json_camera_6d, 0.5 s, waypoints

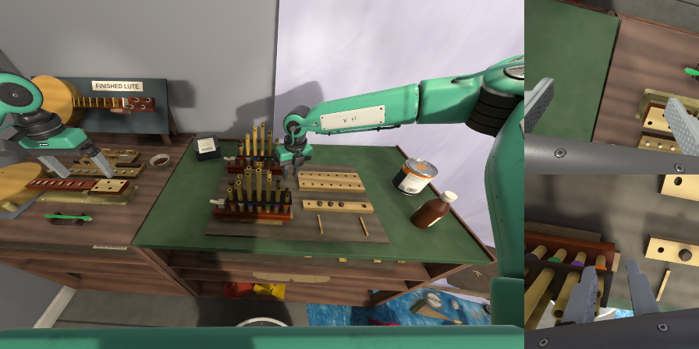R 101 1 638, 0 72 69, 95 -21 22, 29. L -468 -5 471, 0 72 70, -100 0 0, 110. Base. Camera 1526, 0 -72 -70
{"right": {"position": [0.101, 0.001, 0.638], "rotation": [-0.305, -0.662, 0.685, 0.952, -0.211, 0.221], "gripper": 0.029}, "left": {"position": [-0.468, -0.005, 0.471], "rotation": [0.006, 0.697, -0.717, -1.000, 0.004, -0.004], "gripper": 0.110}, "base": [0.000, 0.000, 0.000]}

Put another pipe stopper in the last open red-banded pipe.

{"right": {"position": [0.232, 0.089, 0.692], "rotation": [-0.005, -0.693, 0.721, 1.000, -0.004, 0.004], "gripper": 0.029}, "left": {"position": [-0.467, -0.005, 0.471], "rotation": [0.006, 0.698, -0.717, -1.000, 0.003, -0.005], "gripper": 0.110}, "base": [0.000, 0.000, 0.000]}
